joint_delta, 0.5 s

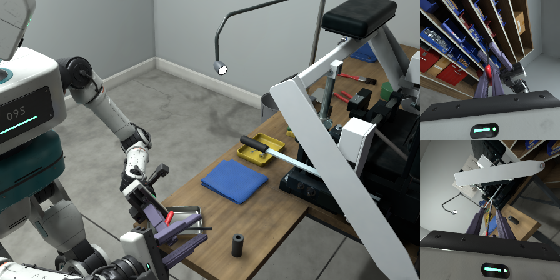R joints 62 7 -34 46 -66 66 -15, 645 75 934, 11 99 -7, 47 -11 -88, 36. L joints 20 27 -41 112 -39 -22 -53, 590 46 896, 88 -44 17, -37 -40 84, 10. Torso joints 217. Camera 1056 -463 1632, -48 67 -57, 80 60 4

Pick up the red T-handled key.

R501547508548510520538500 L516485506532536344467490
